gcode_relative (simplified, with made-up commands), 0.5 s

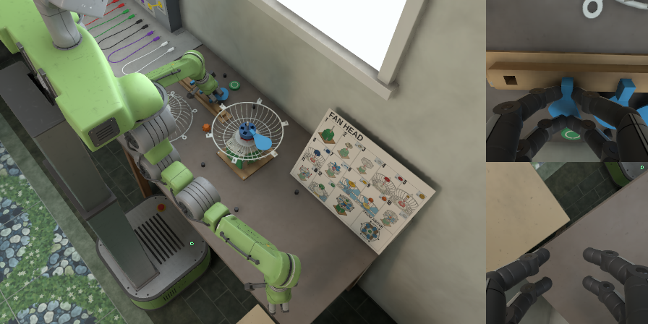R 122 -669 99, 0 1 -100, 56 83 1, 36, tips 19 -26 147, 18 26 146, -18 26 147, -18 -26 147. L 504 86 45, 36 0 -93, 0 100 0, 6, tips 18 11 147, 18 -12 146, -18 -5 145, -18 5 146. Base. Camera -165 -854 1350, 35 40 -84, 75 -66 0

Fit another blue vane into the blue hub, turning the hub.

T1 G91 G1 X0.4 Y0.1 Z0.0 A0.0 B0.0 C0.0 S35.9
T2 G91 G1 X-0.2 Y-0.1 Z15.1 A0.0 B0.0 C0.0 S0.0
T2 M100 (index) 0.0 -0.3 1.2
T2 M100 (middle) 0.0 -1.3 0.9
T2 M100 (ring) 0.0 1.3 0.9
